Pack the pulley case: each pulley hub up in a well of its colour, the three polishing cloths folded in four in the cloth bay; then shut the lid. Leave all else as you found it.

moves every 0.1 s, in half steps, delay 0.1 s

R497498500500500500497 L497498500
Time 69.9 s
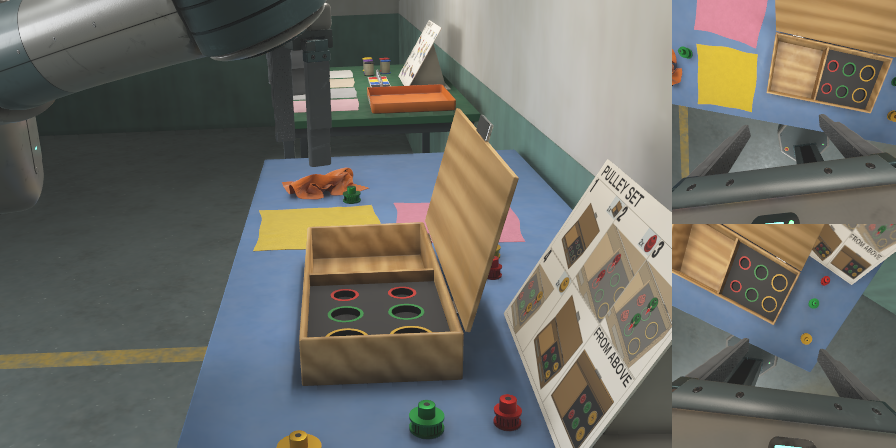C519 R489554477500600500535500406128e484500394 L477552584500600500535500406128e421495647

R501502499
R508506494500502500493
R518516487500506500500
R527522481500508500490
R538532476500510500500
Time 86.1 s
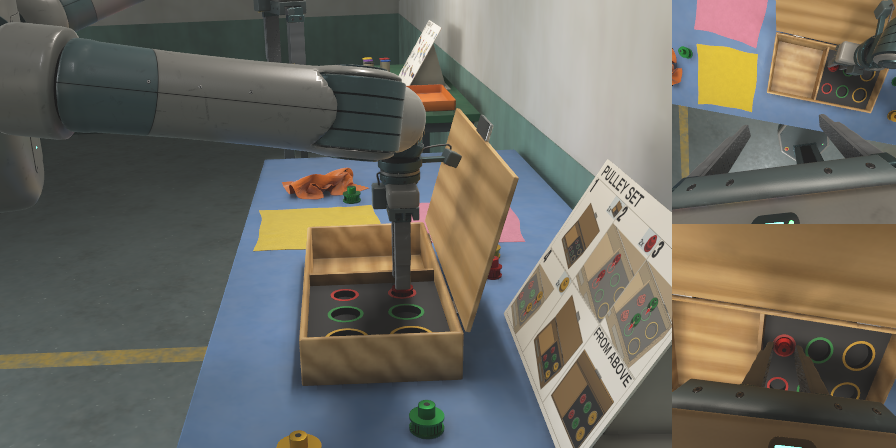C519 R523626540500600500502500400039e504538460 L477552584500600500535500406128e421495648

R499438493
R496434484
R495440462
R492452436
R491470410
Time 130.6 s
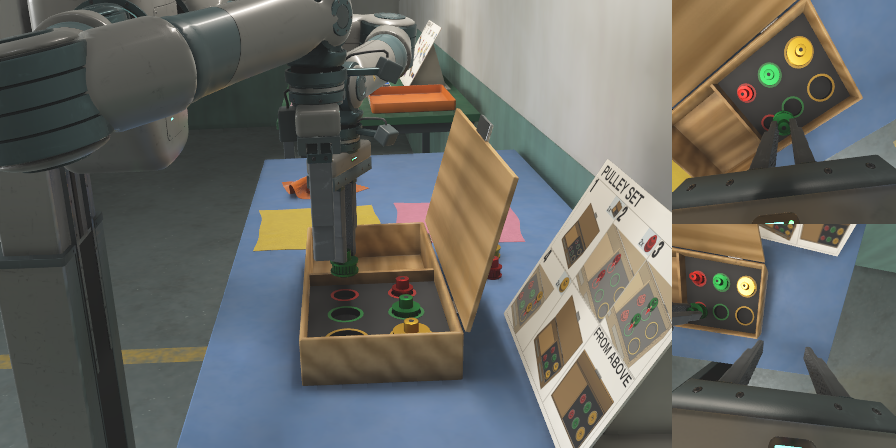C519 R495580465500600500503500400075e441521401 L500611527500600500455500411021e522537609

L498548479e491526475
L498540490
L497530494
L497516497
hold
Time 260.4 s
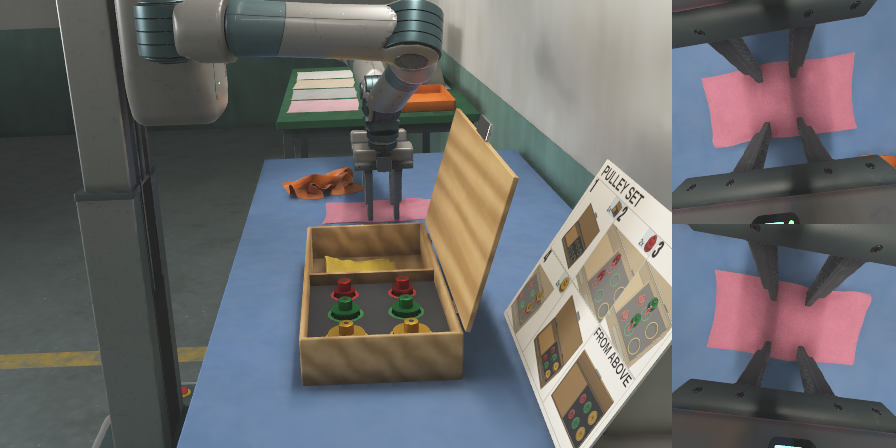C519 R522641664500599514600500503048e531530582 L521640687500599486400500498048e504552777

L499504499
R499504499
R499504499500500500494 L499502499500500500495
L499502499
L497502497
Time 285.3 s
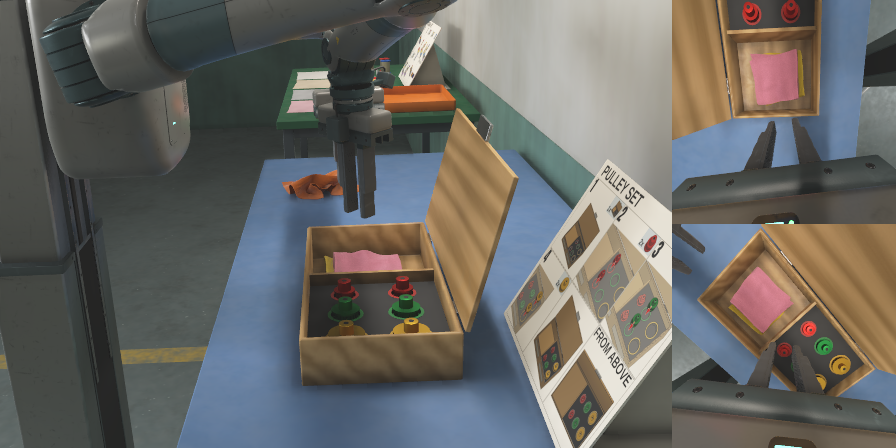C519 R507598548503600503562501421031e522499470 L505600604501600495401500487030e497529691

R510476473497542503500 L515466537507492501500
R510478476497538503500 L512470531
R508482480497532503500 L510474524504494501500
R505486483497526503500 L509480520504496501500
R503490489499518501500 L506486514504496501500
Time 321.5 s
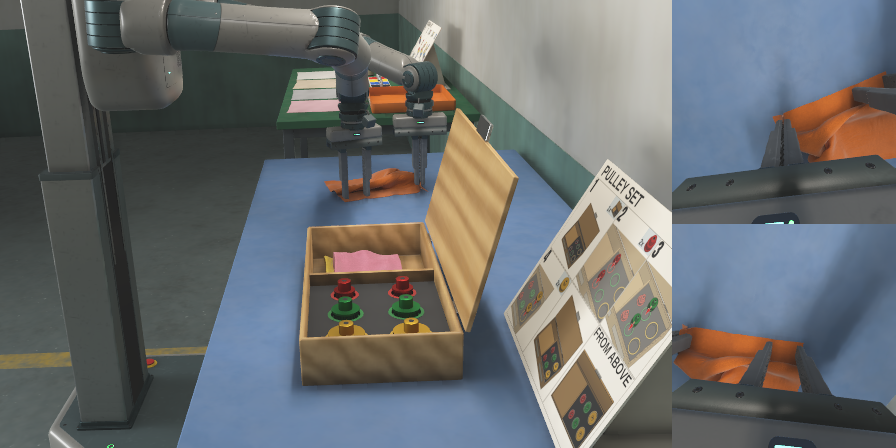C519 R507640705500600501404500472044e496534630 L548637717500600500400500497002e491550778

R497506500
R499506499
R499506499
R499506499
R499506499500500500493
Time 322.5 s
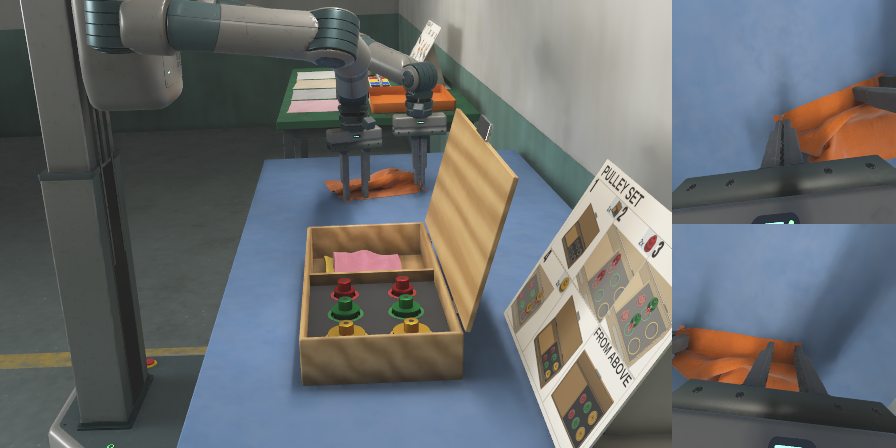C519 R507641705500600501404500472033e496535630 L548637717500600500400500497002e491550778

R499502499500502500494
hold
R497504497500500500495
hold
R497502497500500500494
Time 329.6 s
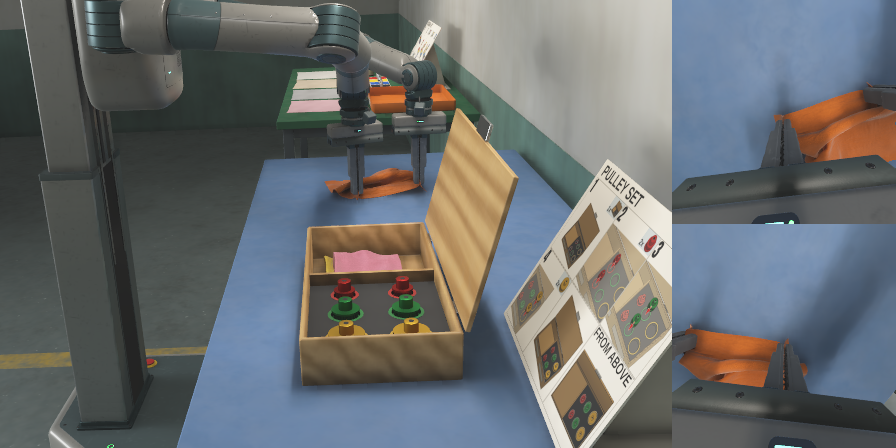C519 R508637706500600501404501472003e496533630 L547636717499600500400499491003e491550778

R487438504499504501500 L497482500501476499500
R483434509499506501500 L496476501500476497500
R479430510499506501500 L494468500500476497500
R476430513499508501500 L493458501
R473430513500508503500 L490450502501494499500
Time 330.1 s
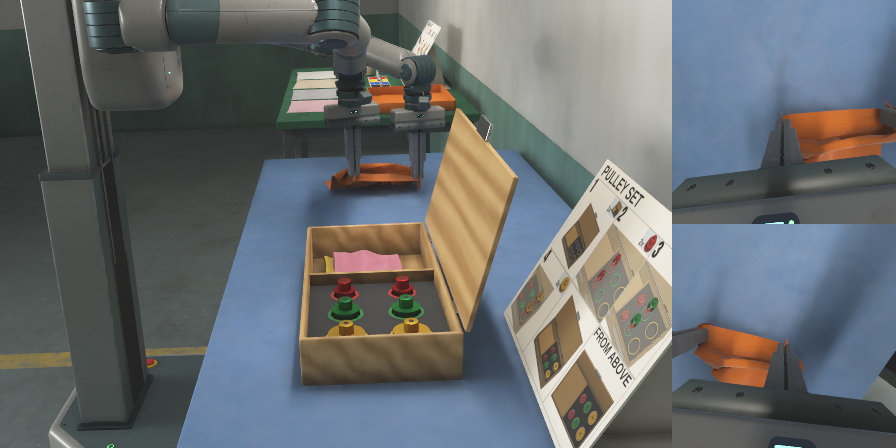C519 R506626707501600500403501476003e497525629 L546632717499600499403499476003e491549780

R473430513500508503500 L489442503501502499500e506466511
R472432512500508503500 L487434504501506499500
R470430513500508503500 L484428504500508497500
R469432514500508503500e497458511 L484424504500510497500
R469432517500508503500e496454513 L483422506500510497500
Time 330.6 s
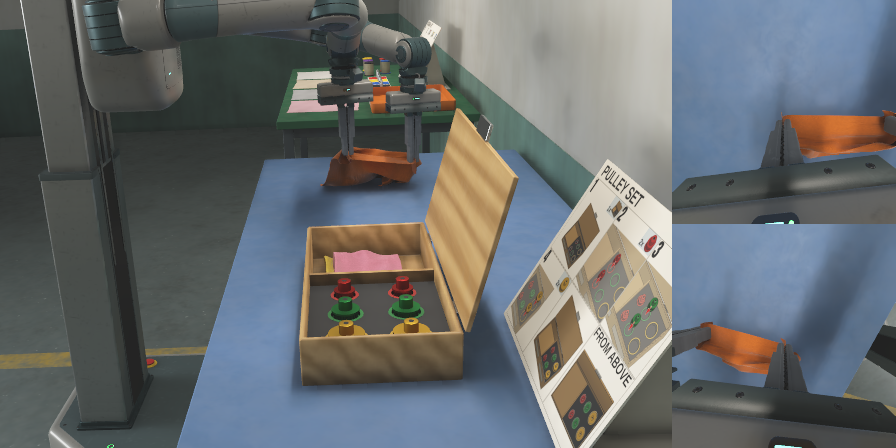C519 R503613710501600500402501482003e496517630 L543621717499600500403499478003e491542783

R468434519500508503500e496458516 L483422506500510497500
R465438522 L482424507501510499500
R461440523500506503500 L480424509501510499500
R458444526 L475428512500508500500
R456446530499506504500 L472430517500508497500
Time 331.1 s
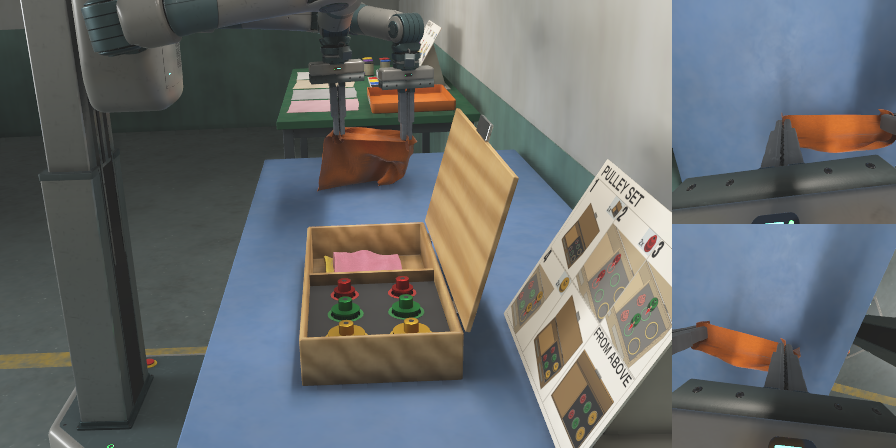C519 R498601714501600500401501487003e496509632 L539606719499600500401499484003e491535788

R454450533 L468434522500506497500
R451452536500506503500 L463436526500506497500e488466538
R449452534 L461440529499506499500e486466540
R449452534500504503500 L458442532499508499500
R449452534500504503500 L455444532
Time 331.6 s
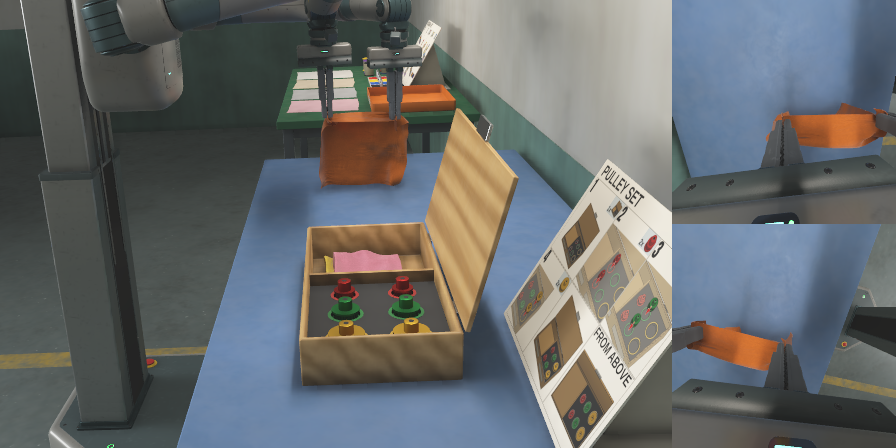C519 R490592721501600500400501490003e494502638 L532595723499600499401499488003e489528795

R451452536500506503500 L455444534501506499500
R451452536 L455444534501506499500
R452452534500506503500 L455442532501508499500
R452452534 L454444533
R454452533499506501500 L454444530500508500500
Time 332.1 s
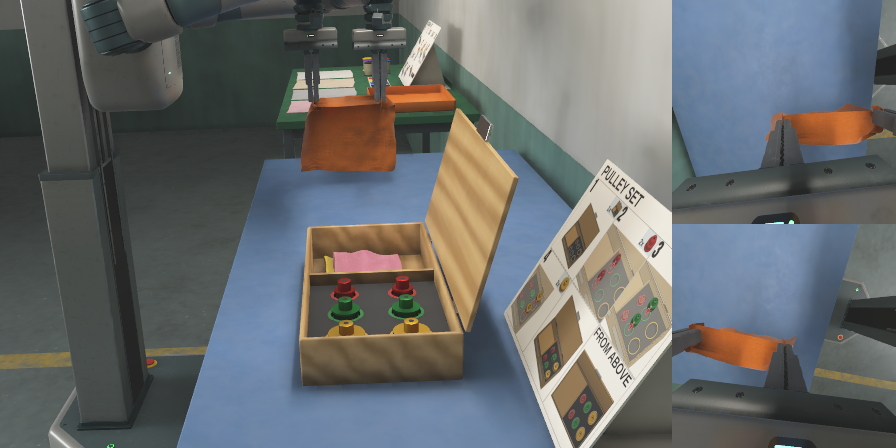C519 R482583728500600500400500494003e493496645 L524584730500600500400500493003e484522804

R458456532 L458450529500506500500
R462462527500504500500 L462454524500506500500
R469468523501504501500 L468462522
R475474517 L473468516500504500500
R480480512 L480476512
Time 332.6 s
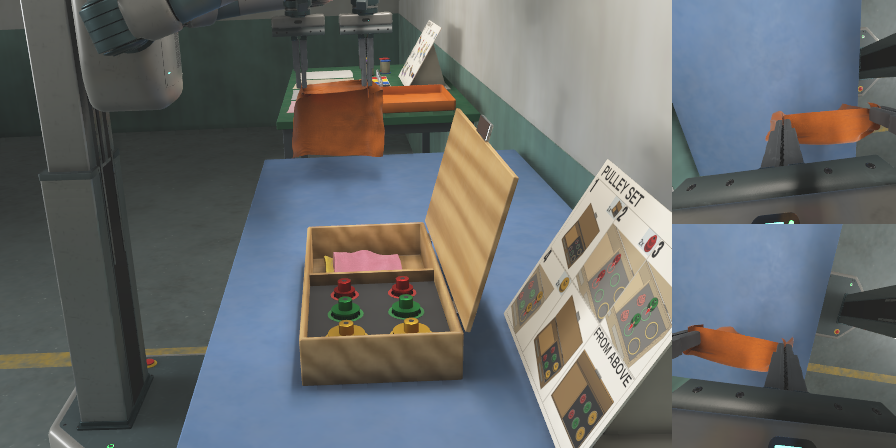C519 R475575734500600500400500497003e490491652 L516576735500600499400500496003e480518811

R486484509500502500500 L485482507
hold
hold
R496498499
hold
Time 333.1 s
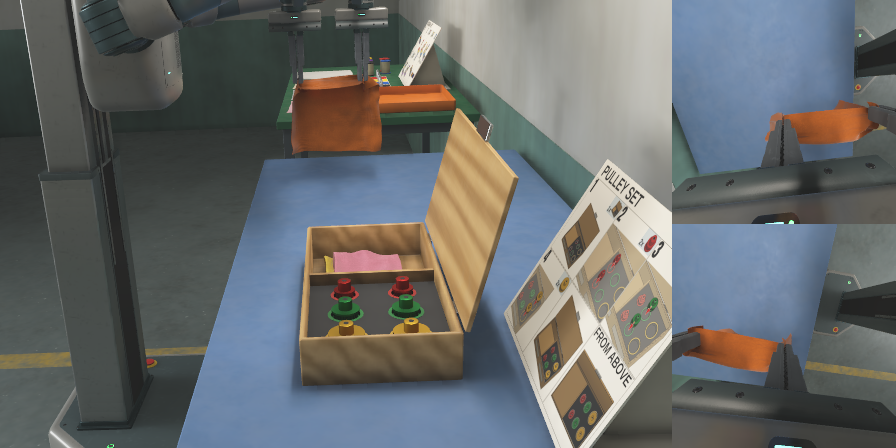C519 R473573736500600500400500498003e489489654 L514573737500600499400500497003e479517813

hold
hold
hold
R496498496 L499498496
hold
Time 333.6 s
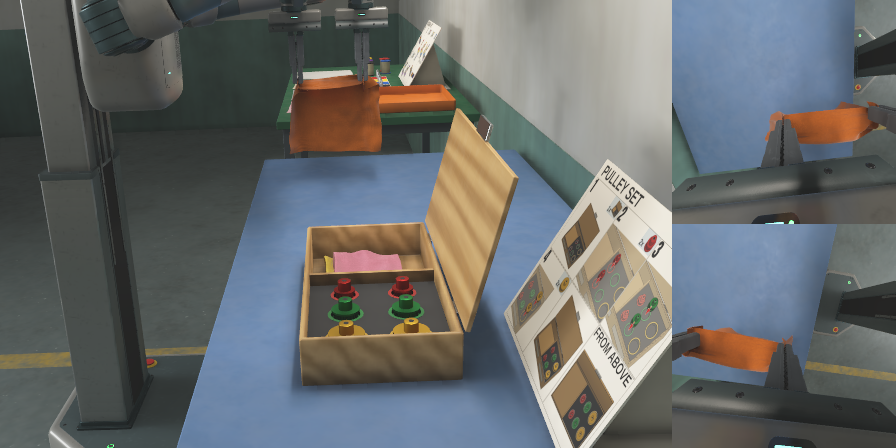C519 R473573735500600500400500498003e489489654 L514573737500600499400500497003e479516813

hold
hold
L497498497
hold
hold
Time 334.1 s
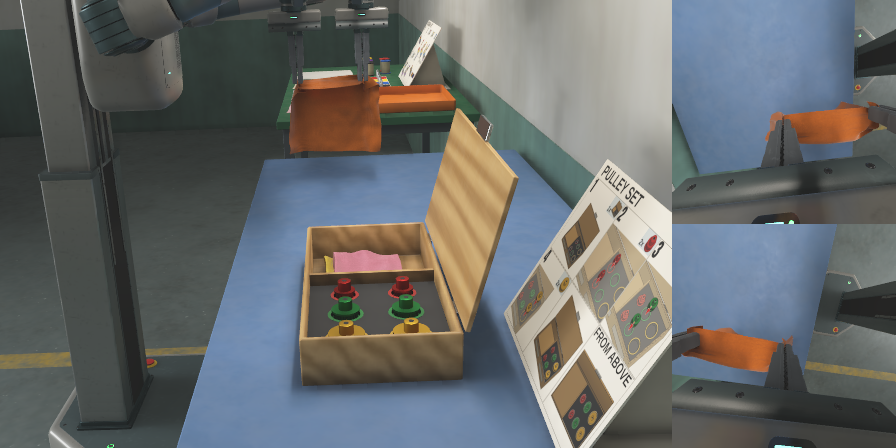C519 R473573735500600500400500498003e489489654 L514573737500600499400500497003e479516813

hold
R497504497 L497502497
R496510496 L497508497
R497518494 L497518494
R496526493 L496526493
R496534493 L494534492e503516497
R494542492 L494540492e503518497
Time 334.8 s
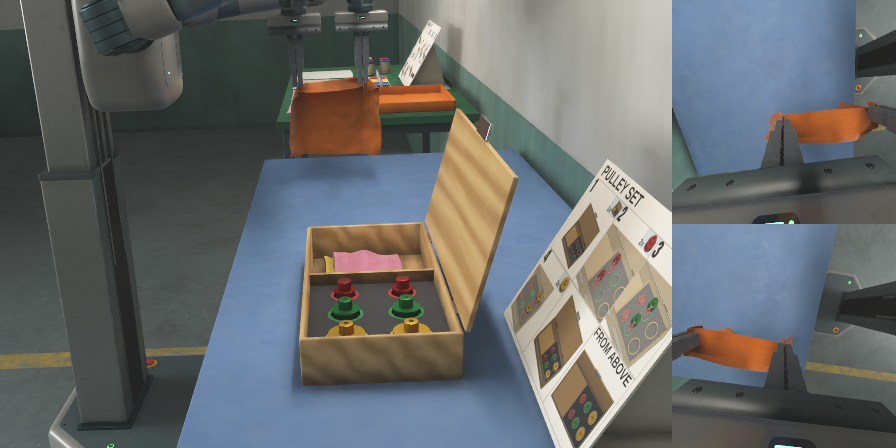C519 R473576735500600500400500498003e490491654 L514576736500600499400500497003e479518813

R493550490 L494550492
R493558487e508530500 L494556489
R493560485 L493560485
R496560479 L494560480
R495554470 L495556470
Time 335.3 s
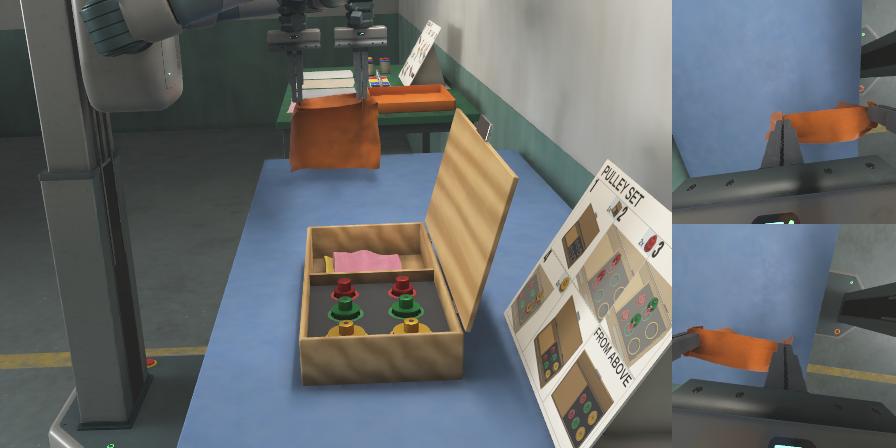C519 R472586733500600499400500498003e491496654 L513586735500600499400500497003e480523813

R497552460 L497550460
R498546453 L498546453
R500546449 L498544451
R497544449 L500546449
R497546449 L500546449
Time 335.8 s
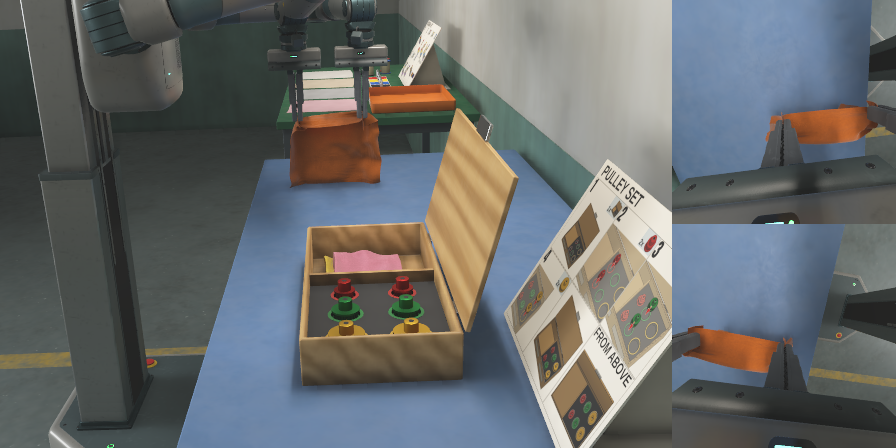C519 R472596726500600500400500498003e493501649 L513596728500600500400500497003e483529807

R498544451 L500546449
R497546449 L498544451
R498546451 L500544449
R497546449 L497546449e517526455
R500546449 L500546449
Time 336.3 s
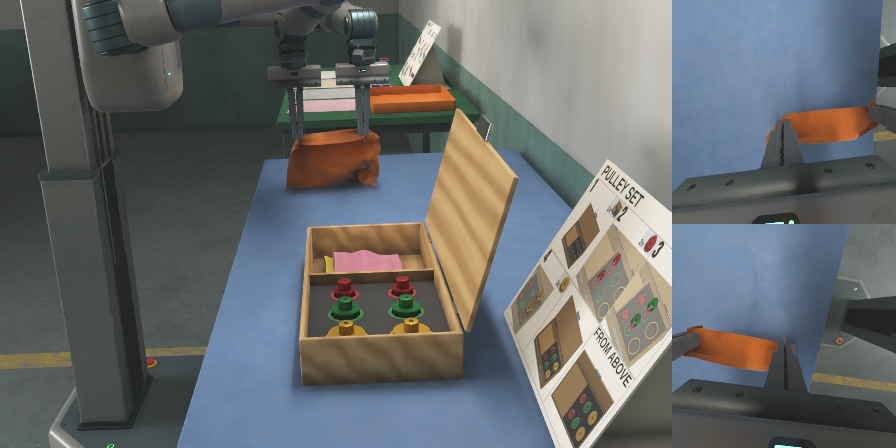C519 R472606717500600500400500498003e495507642 L513605718499600500400499497003e487535799

R500546449 L500546449
R500546449 L498546451
R497546449 L498546451
R498546451e502526458 L498544451
R498544451 L500546449
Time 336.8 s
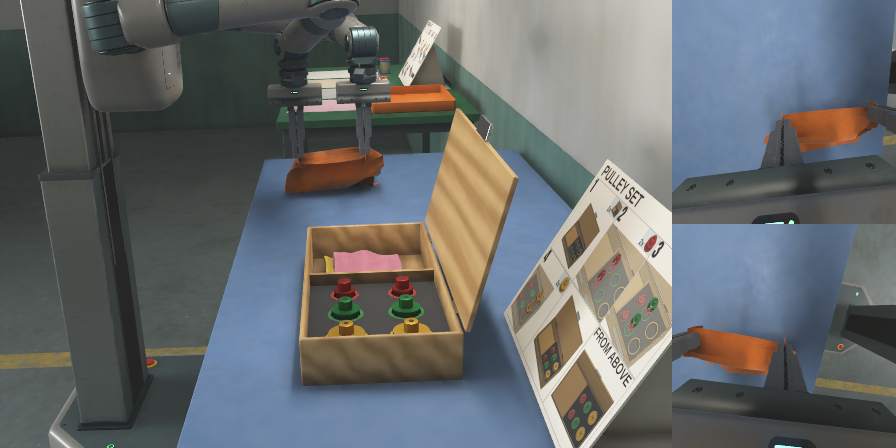C519 R472615707500600500400500498003e496513634 L513615709499600500400499497003e489540790

R498546451 L500546449
R498546451 L501544450
R498546451 L498546451
R498546451 L500546452
R498546451 L498546451
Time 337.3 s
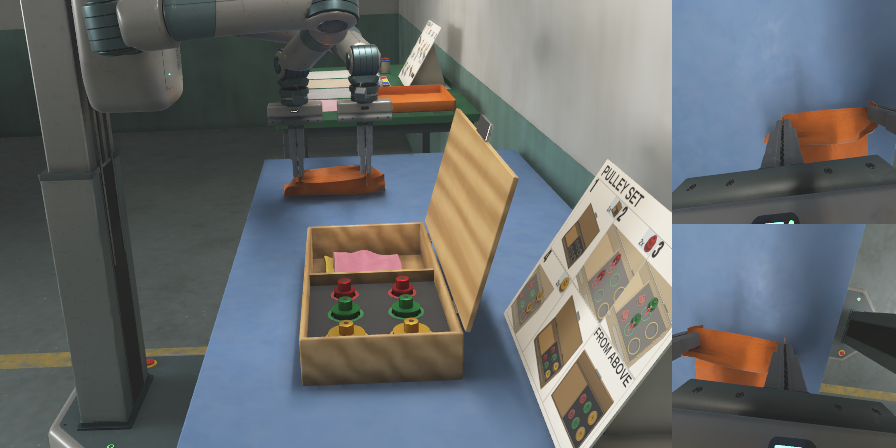C519 R473624697500600500400500498003e496518626 L514624699499600500400499497003e491546780

R498546451 L500546452
R498544451e495530456 L498544451
R498544451e494526458 L500542449e498520462
R498538448 L499538446
R498532445 L499530443
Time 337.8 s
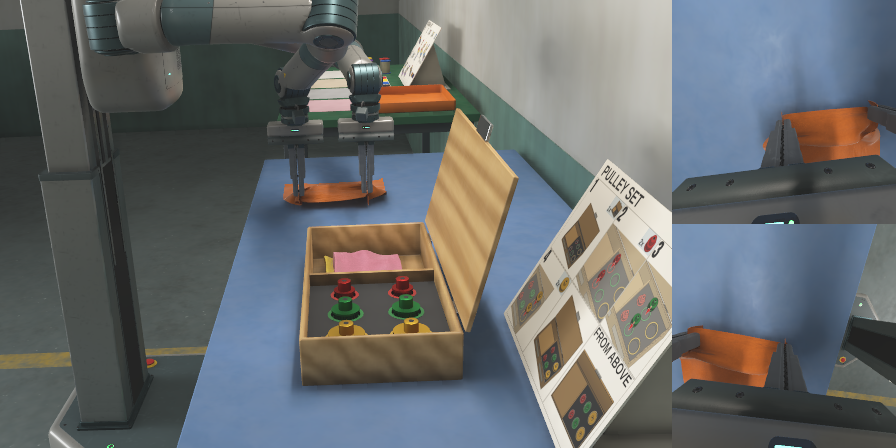C519 R473634688500600500400500498003e495524618 L514634689499600500400499497003e492552770

R498524445 L499522446
R498516451 L500516452
R498512459 L500512458
R498508467 L500508466
R498506476 L498504476
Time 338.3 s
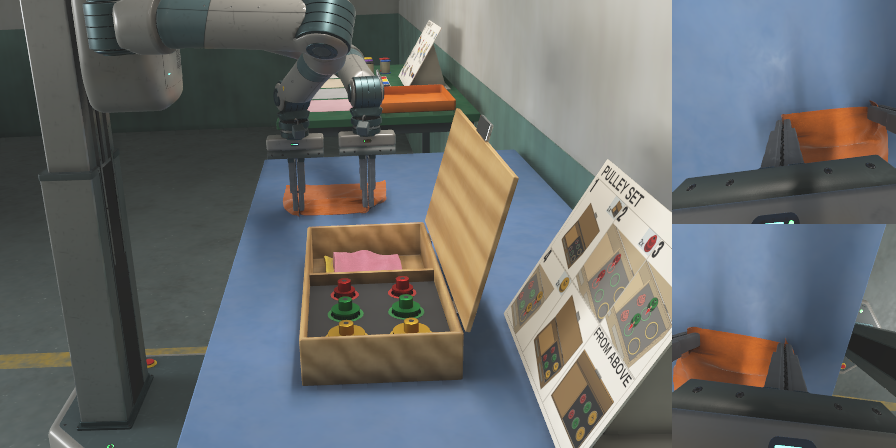C519 R473639678500600500400500498003e493527608 L514639679499600500400499497003e492555760

R498504482 L500502483
L498502490
L499500496
hold
hold
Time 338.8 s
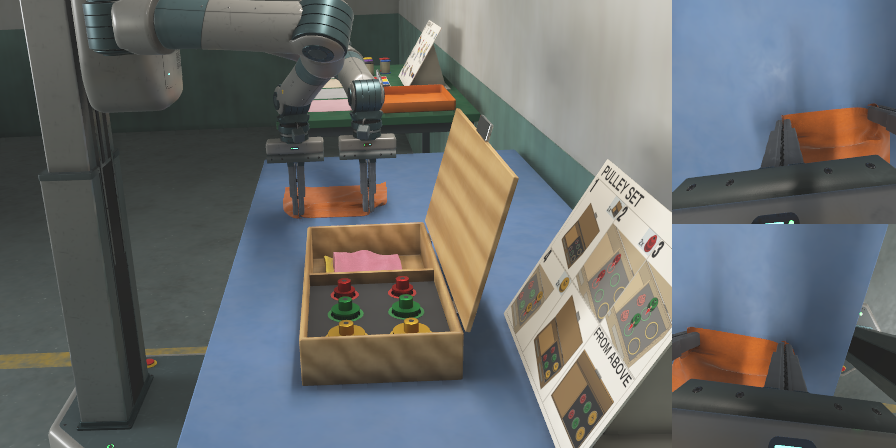C519 R473640674500600500400500498003e492528605 L514640675500600500400500497003e492556756

hold
hold
R499498501 L500498503
R500498503 L499500504
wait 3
L499498501
hold
hold
R497494500 L499494501
R497490500 L499490499
